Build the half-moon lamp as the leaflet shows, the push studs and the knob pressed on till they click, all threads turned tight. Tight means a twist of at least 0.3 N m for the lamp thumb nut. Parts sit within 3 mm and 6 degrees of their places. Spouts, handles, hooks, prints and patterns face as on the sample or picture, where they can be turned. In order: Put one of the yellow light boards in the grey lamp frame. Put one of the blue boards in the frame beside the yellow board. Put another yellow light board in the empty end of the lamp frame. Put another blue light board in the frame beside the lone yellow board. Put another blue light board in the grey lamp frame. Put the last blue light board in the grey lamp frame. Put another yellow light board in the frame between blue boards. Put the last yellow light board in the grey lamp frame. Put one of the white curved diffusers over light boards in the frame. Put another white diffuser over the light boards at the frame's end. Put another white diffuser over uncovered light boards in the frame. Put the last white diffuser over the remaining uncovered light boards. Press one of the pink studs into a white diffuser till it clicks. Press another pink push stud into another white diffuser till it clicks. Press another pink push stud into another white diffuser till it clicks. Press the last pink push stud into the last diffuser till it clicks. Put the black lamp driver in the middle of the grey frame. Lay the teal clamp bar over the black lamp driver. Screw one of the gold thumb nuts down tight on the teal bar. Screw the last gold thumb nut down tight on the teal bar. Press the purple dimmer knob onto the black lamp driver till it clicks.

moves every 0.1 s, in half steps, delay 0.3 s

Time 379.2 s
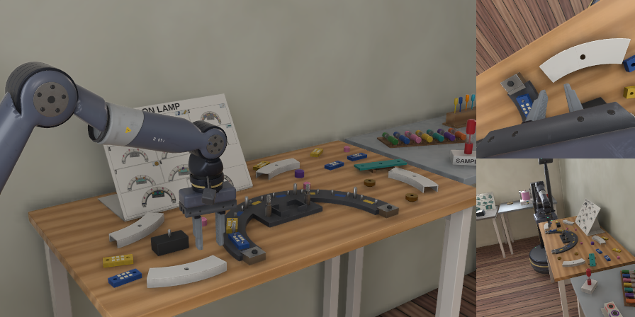C519 R484649530501600500407501462035e420556485

R498450499e498458499
R499458498e500462500
R499462498e502462499
R499460498e502460499
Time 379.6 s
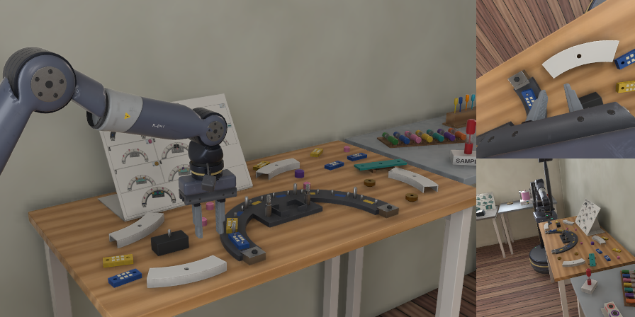C519 R484639530501600500407501462035e420547485

R498458499e500460500
R498458499e500460500
R498460499e500460500
R499458498e502460499
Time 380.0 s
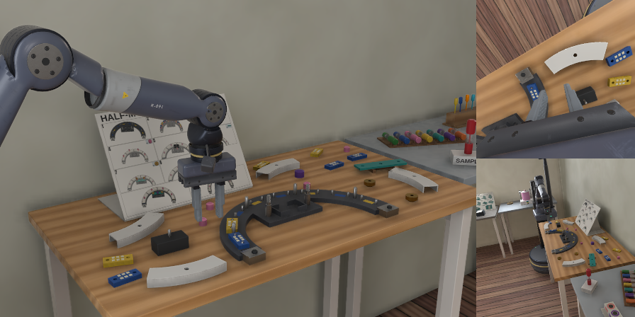C519 R484631530501600500407501462035e420539485

R499458498e502460499
R499458498e502460499
R499458498e500460500
R499464498e502462499
